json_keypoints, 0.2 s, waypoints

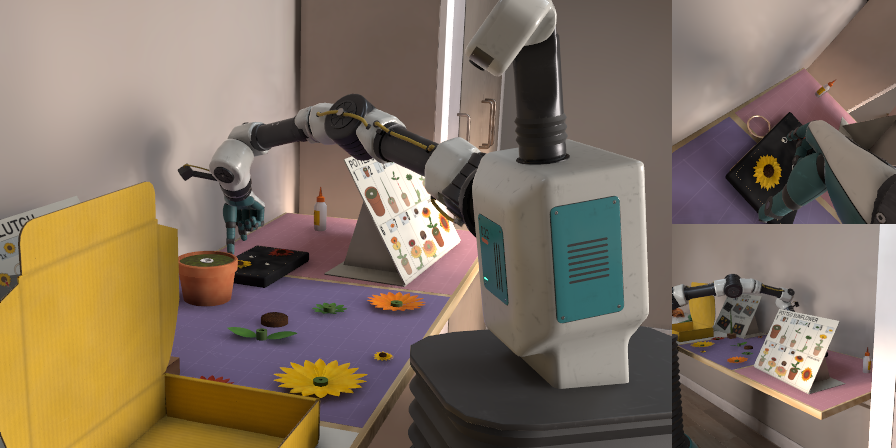R 369 -787 79, 0 -1 -100, -34 -94 1, 71, tips 15 -11 123, 15 106 124, 6 43 75, -10 40 70, -22 38 62. Base. Camera 544 1040 573, -20 -95 -24, -98 21 2
{"arm": {"points": [369.6, -786.4, 198.6, 384.6, -744.4, 78.3, 353.7, -829.8, 79.0], "thumb": [15.1, -11.4, 123.1], "index": [15.1, 105.6, 123.7], "middle": [5.6, 43.1, 74.8], "ring": [-10.3, 40.0, 69.6], "little": [-21.6, 38.5, 62.2]}, "base": [0.0, 0.0, 0.000]}

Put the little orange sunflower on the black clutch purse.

{"arm": {"points": [378.8, -775.9, 208.8, 388.0, -740.2, 89.4, 367.2, -806.5, 88.2], "thumb": [15.2, 4.9, 122.3], "index": [15.1, 93.7, 125.4], "middle": [5.7, 43.1, 74.6], "ring": [-10.3, 39.9, 66.3], "little": [-21.6, 39.2, 60.1]}, "base": [0.2, 0.1, 0.000]}
